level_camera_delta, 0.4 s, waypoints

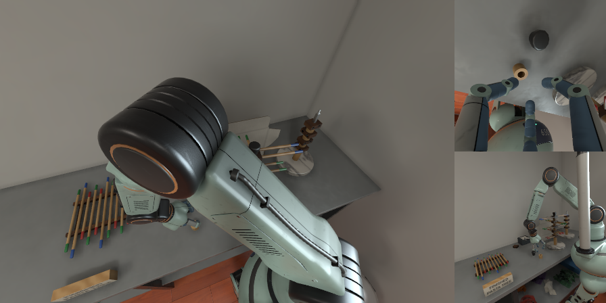R -143 671 217, 32 93 19, 81 -37 46, 45, tips 0 -31 147, 26 15 146, -27 15 147. Base. Head -22 50. Camera 766, 0 77 64, 100 0 0

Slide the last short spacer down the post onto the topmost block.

R501531494500500500499t500500500i500500500m500500500 B500500500
